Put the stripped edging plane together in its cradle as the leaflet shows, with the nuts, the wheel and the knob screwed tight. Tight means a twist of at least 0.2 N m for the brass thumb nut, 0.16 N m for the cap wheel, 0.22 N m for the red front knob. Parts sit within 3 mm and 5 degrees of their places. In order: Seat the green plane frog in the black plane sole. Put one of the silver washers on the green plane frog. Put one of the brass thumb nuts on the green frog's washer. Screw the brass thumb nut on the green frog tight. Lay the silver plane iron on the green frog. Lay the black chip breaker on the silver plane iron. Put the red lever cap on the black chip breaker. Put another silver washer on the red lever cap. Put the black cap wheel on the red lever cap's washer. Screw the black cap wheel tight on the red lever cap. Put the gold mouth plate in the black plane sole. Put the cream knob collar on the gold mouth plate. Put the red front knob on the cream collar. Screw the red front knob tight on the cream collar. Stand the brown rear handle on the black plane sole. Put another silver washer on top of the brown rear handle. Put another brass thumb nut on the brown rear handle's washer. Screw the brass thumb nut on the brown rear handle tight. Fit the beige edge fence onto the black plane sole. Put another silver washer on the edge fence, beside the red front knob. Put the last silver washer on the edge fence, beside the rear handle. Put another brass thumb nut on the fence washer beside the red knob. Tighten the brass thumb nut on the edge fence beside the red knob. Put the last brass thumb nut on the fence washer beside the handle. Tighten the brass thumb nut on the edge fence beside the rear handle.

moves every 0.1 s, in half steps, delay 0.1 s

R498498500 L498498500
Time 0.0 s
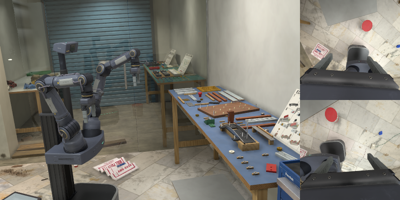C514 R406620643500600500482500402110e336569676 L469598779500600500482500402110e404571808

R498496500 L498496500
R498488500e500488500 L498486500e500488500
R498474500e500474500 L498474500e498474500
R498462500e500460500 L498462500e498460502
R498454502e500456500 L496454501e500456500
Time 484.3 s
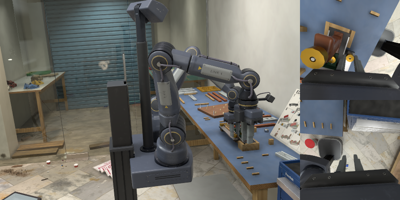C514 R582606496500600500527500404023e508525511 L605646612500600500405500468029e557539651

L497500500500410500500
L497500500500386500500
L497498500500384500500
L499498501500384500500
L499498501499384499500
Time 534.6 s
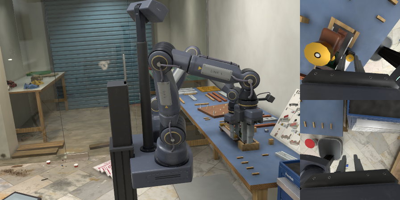C514 R582606496500600500527500404023e508525511 L605646612501600500412500452039e556538650

L499500501
hold
L499498501500494500500
L499498501500460500500
L499498501499422499500
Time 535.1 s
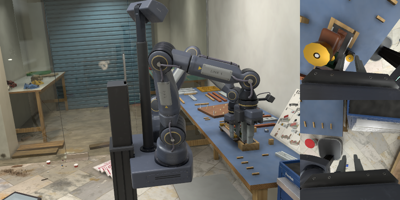C514 R582606496500600500527500404023e508525511 L605647612500600500414500449031e556538649

L497498500499402499500
L497500500500396500500
L499500501499396501500
L499498501499394501500
L499498501499398499500
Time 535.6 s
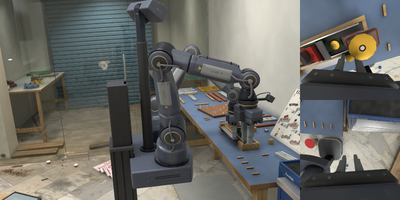C514 R582606496500600500527500404023e508525511 L605647612500600500484500401031e554535641

L497498500500406500492
L497500500500438500500
L499498501500480500500
L499500501499516499492
L499500501500536500500
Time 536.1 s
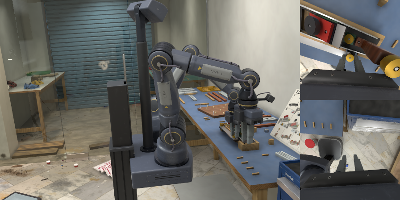C514 R582606496500600500527500404023e508525511 L605646612500600500536500407025e553535637

L497500500500546500500
L499498501500548500500
L499498501500548500500
L499498501500546500500
L497498500500544500500
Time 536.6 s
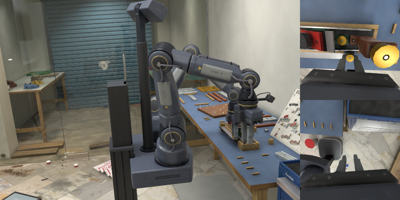C514 R582606496500600500527500404023e508525511 L605647612500600500497500400024e554535641

L497500500499546499500
L497500500499548499500
L497500500500546500500
L497498500501546499500
L499498501500548500500
